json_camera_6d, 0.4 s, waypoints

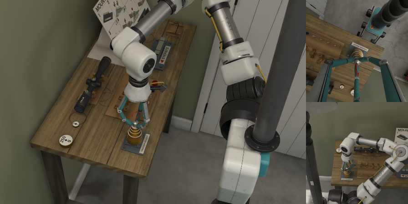R -60 71 1252, -8 67 74, -37 67 -64, 16, tips 0 -15 200, 12 7 199, -13 7 200. Camera 1092, 8 -67 -74
{"arm": {"position": [-0.060, 0.071, 1.252], "rotation": [0.925, 0.327, -0.193, -0.371, 0.671, -0.642], "gripper": 0.016, "thumb": [0.000, -0.015, 0.200], "index": [0.012, 0.007, 0.199], "middle": [-0.013, 0.007, 0.200]}}

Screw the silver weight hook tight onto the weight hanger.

{"arm": {"position": [-0.060, 0.071, 1.252], "rotation": [0.947, -0.182, 0.266, 0.312, 0.723, -0.617], "gripper": 0.025, "thumb": [0.000, -0.020, 0.200], "index": [0.017, 0.010, 0.199], "middle": [-0.017, 0.010, 0.200]}}
